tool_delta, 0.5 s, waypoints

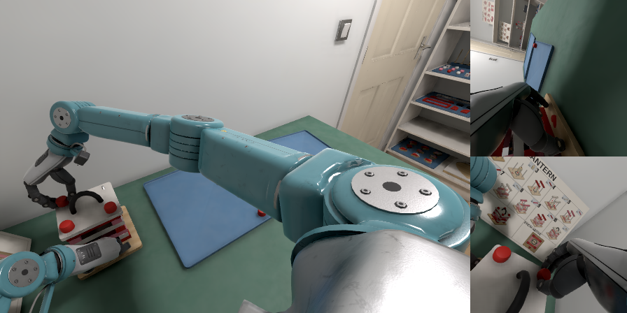R -424 417 377, 1 100 0, -93 1 -38, 22, tips 15 29 124, 24 65 125, 7 66 125. L -313 536 298, -29 86 43, -81 2 -58, 47, tips 10 -5 123, 13 -89 125, 6 -43 73. Base. Head -59 37. Camera 559, 0 60 80, 100 0 0

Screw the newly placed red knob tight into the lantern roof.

R500501501500500530481t501511497i499494499m500495499 L507502507499502501499t506499501i503502500m500500499 B500500500 E501500
